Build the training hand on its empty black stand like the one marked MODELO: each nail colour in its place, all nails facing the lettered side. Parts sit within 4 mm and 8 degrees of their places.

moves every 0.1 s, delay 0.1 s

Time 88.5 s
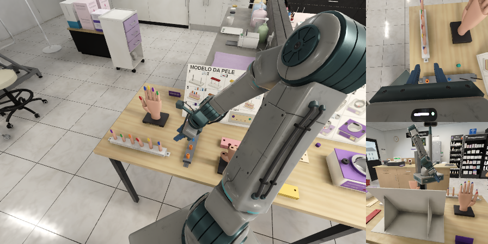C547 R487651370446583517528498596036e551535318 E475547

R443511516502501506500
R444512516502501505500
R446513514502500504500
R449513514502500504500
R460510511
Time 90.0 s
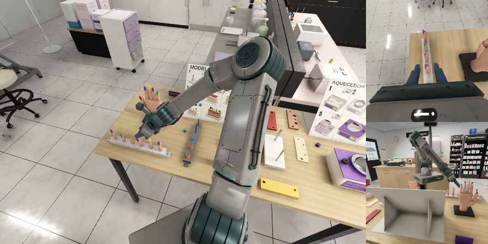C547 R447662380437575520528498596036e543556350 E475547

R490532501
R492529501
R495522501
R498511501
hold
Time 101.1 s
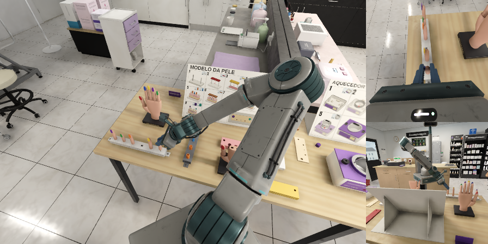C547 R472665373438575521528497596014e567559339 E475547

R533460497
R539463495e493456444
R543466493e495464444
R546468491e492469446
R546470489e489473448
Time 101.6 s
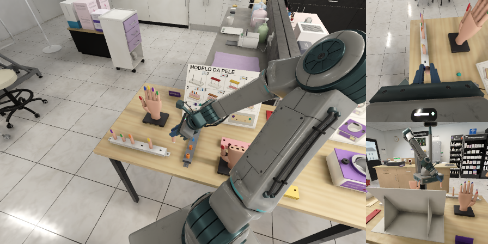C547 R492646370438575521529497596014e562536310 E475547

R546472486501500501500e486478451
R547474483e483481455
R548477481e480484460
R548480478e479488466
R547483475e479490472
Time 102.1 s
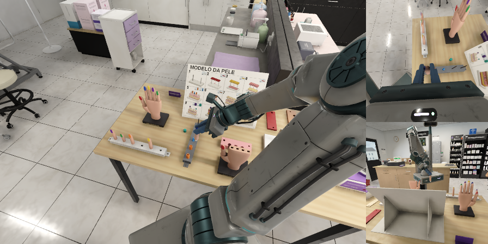C547 R516633361437575522529497596014e552526287 E475547

R547487472e482492478
R546491470e486494483
R544494468500500500500e491497485
R540497468e496498487
R531499474e501500490
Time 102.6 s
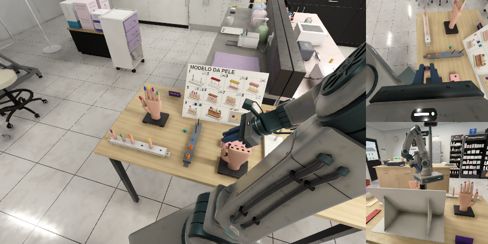C547 R539628345437575522530497595014e545523278 E475547

R520500483e503501493
R510501492e502501496
Re501500499
hold
hold
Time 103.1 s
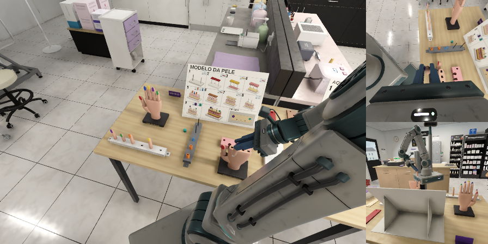C547 R544628341437575522529497596014e545523276 E475547

hold
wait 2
R502500509
R504500518
R505502525
R505504526500500499500
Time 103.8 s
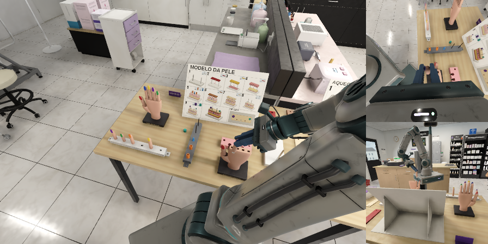C547 R545629347437575521529497596014e552526277 E475547

R504507523
R503509517e524510505
R502508509e518508502
R501507502e510505501
R500506500e505503501
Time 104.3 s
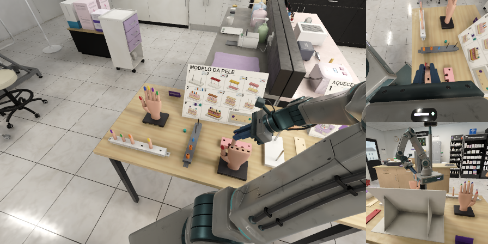C547 R547633354437575522529497596014e563530280 E475547

R499506500e505503502
R500506500e505503502
R500505499
R500503499
hold
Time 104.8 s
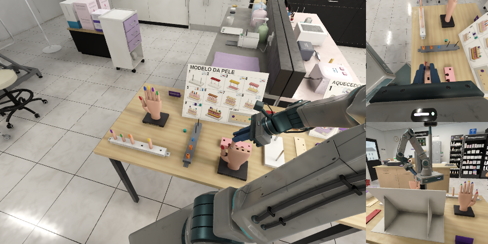C547 R547635354438575522529496596014e565531280 E475547

hold
hold
R500503500
R500506500
R500507500
R500505500500499500516
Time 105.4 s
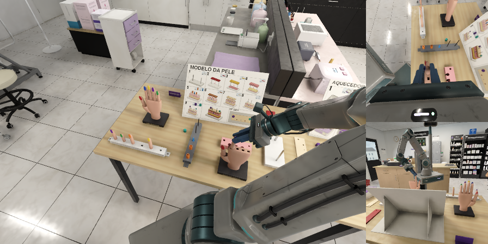C547 R547637354438575522529496596014e567532281 E475547

R499503500
R500501500500500500500
R500500500
R500498500
R500492500
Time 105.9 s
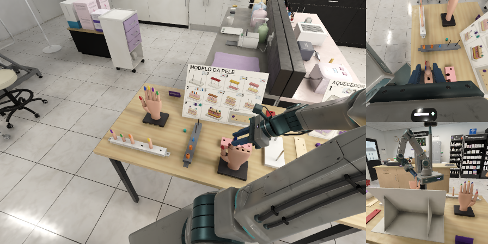C547 R547638354437575521528497596030e567533281 E475547

R498485501
R486483504
R473486507
R460498510
R453511512500500500506e500501512
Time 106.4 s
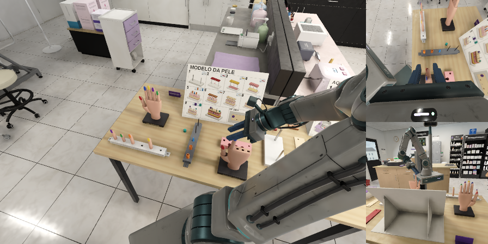C547 R534633358438575521529497596030e558528283 E475547

R450517513
R450518514500500501500
R448518513
R448518513
R449518513
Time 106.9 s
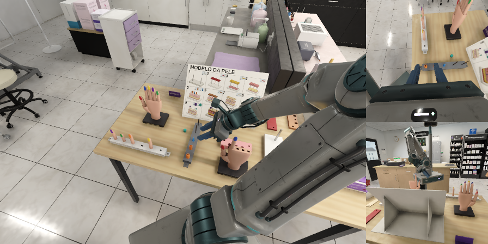C547 R511641363437575521528497596036e562532295 E475547

R449518513500500500500
R450518513
R450518513
R449518513
R449518513500500500500
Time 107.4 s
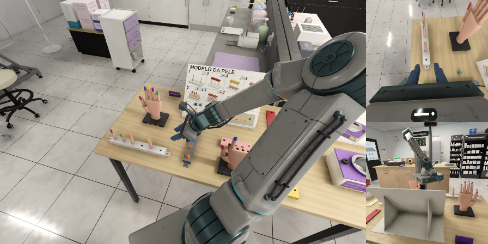C547 R484651370437575520528497596036e564541318 E475547

R450518513
R454517512
R465513509
R478509506
R490504503
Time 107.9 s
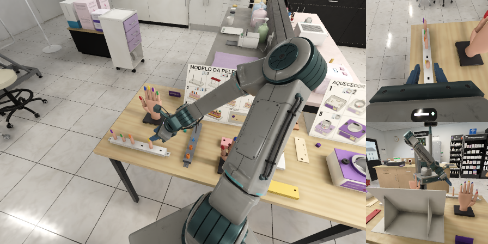C547 R464658375437575520528497596036e557551338 E475547

hold
hold
hold
R500500500499500500500
hold
hold
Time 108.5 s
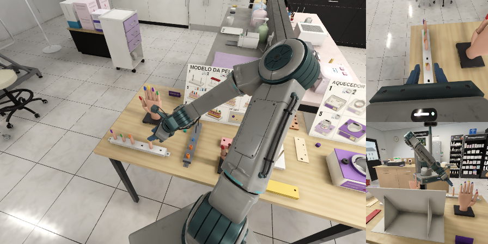C547 R463658375437575520528498596036e556551339 E475547

R496504501
R493510501
R490518502
R489523503
R491522502
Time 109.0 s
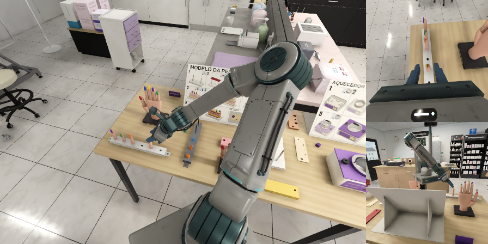C547 R460663376437575520528498596036e556560346 E475547

R495516501
R498508500
hold
hold
R500500500500500500464
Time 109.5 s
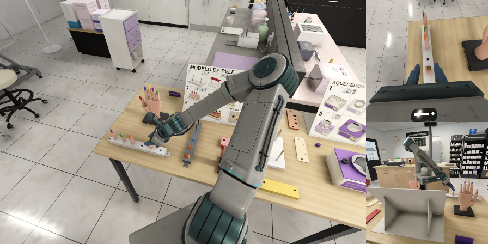C547 R458669376437575520528498596036e557565350 E475547

hold
hold
R500499499
hold
R500500499500500500500
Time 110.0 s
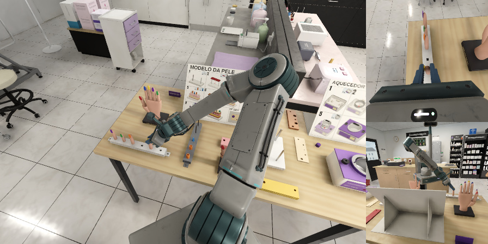C547 R458669376437575520528497596015e557565350 E475547

hold
hold
hold
R500491500
R502481499
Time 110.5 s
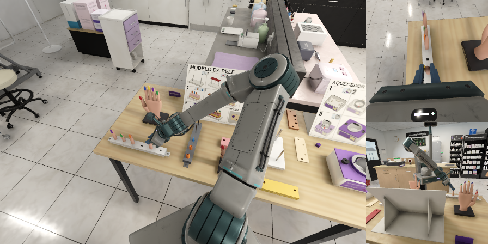C547 R458667376437575520528497596015e557564349 E475547

R511470495
R523463490
R534462486
R541465484
R544468483
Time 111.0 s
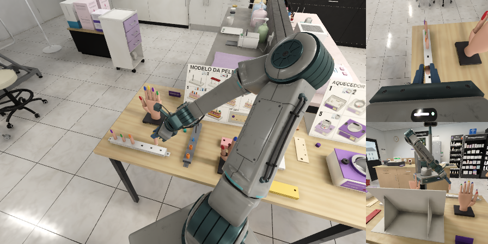C547 R474649370438576520528497596015e557542326 E475547

R545470482e507471437
R546472481500500501500e504476438
R548474481
R549476481501499500500
R549479481
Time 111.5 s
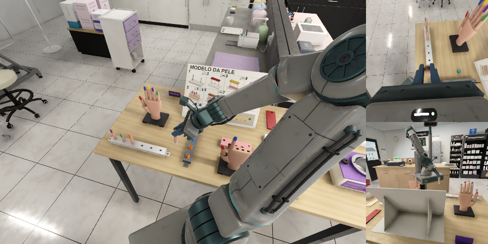C547 R495637362438575521528497596015e556529294 E475547

R551481480e486489456
R552483479
R553486479
R552488479
R553491479
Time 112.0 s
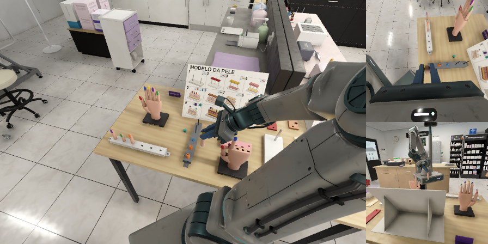C547 R522629351437575521528497596015e550525275 E475547

R554493479500500500500
R553496479e513507482
R550498480e516508483
R539500484e514507488
R526500490e510504493
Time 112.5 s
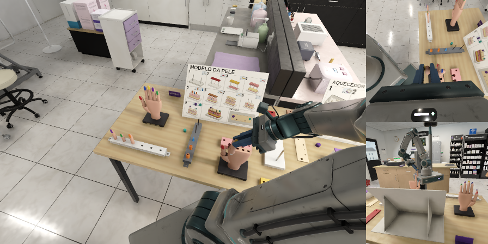C547 R546626341437575521528497596015e555528267 E475547

R513501496
hold
hold
hold
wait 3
R501500509
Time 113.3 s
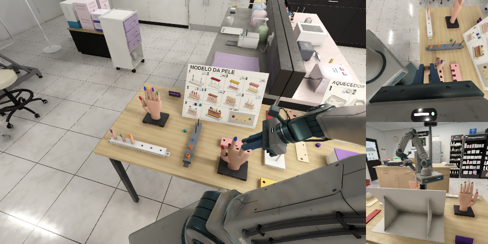C547 R550627340437575521528497596015e557528266 E475547

R503500518
R504502524501500500500
R504504525
R503506521
R503508516
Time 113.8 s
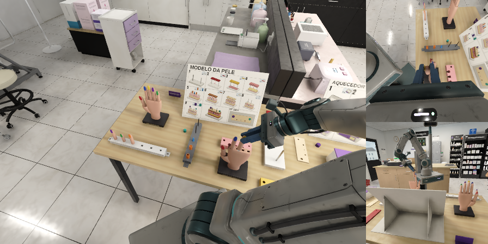C547 R551628350437575521528496596015e566532272 E475547

R502508508
R501507503
R500506500
R500506500500500499500
R500506500
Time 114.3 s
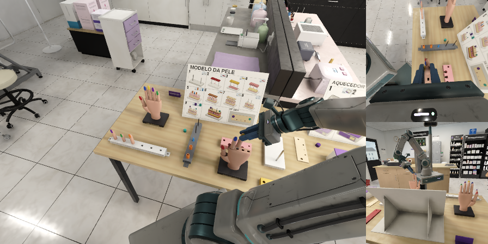C547 R552631353437575522528496596015e569534274 E475547

R500505500
R500503500
hold
hold
hold
R500503500
